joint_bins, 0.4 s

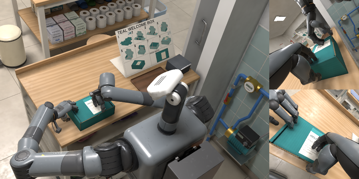R joints 39 23 -47 105 30 -101 65, 519 -16 97, -34 2 -94, 94 -6 -34, 51, tips 17 14 124, 27 80 124, 6 83 124, -16 80 121. L joints 47 68 -63 97 140 -30 -74, 564 128 75, 15 -42 -90, -32 84 -44, 40, tips 17 -18 123, 26 -75 125, 6 -75 125, -15 -75 121. Torso joints 747. Base. Camera -357 536 1357, 51 -45 -73, -57 -81 10

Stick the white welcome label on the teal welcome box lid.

129 128 129 131 129 125 129 155 128 128 128 128 128 129 128 126 129 128 128 128 128 128 128 128 128 128 128 106 128 128 128 128 128 128 128 129 128 128 128 128 128 128 128 128
